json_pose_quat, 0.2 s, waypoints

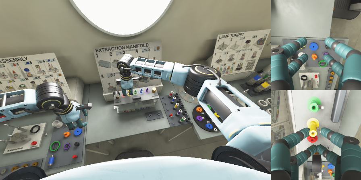R 487 19 177, -4 7 -100, -98 -18 3, 16, tips 19 -16 131, 19 16 131, -19 8 128, -19 -4 127. L 317 244 220, 0 0 -100, -99 -12 0, 32, tips 19 24 131, 19 -24 131, -19 -24 131, -19 23 131. Base. Head -5 55. Camera 126 -5 717, 57 -5 -82, -9 -100 0
{"right": {"position": [0.487, 0.019, 0.177], "rotation": [0.011, -0.766, 0.642, 0.038], "gripper": 0.016, "thumb": [0.019, -0.016, 0.131], "index": [0.019, 0.016, 0.131], "middle": [-0.019, 0.008, 0.128], "ring": [-0.019, -0.004, 0.127]}, "left": {"position": [0.317, 0.244, 0.220], "rotation": [0.000, -0.749, 0.662, -0.003], "gripper": 0.032, "thumb": [0.019, 0.024, 0.131], "index": [0.019, -0.024, 0.131], "middle": [-0.019, -0.024, 0.131], "ring": [-0.019, 0.023, 0.131]}, "base": [0.000, 0.000, 0.000], "head": [-0.089, 0.961]}

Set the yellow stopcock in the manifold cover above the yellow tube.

{"right": {"position": [0.487, 0.019, 0.172], "rotation": [0.009, -0.770, 0.637, 0.039], "gripper": 0.001, "thumb": [0.019, -0.004, 0.126], "index": [0.019, -0.005, 0.122], "middle": [-0.019, -0.002, 0.123], "ring": [-0.019, 0.005, 0.123]}, "left": {"middle": [-0.019, -0.023, 0.131], "ring": [-0.019, 0.024, 0.131]}, "head": [-0.092, 0.960]}
